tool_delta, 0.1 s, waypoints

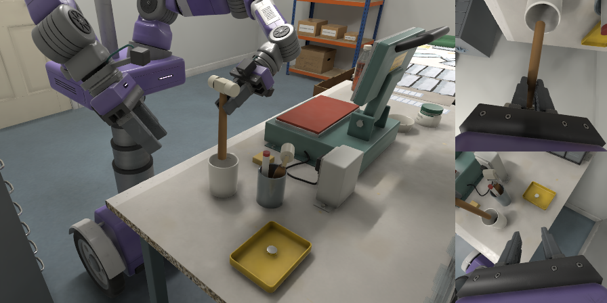R -132 287 534, 57 82 -2, -2 -1 -100, 42. L -2 291 711, -66 54 -53, 62 0 -78, 19. Camera 534, 1 50 86, 100 -1 0

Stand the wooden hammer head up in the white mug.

R500500500500501500500 L532499519500504500481
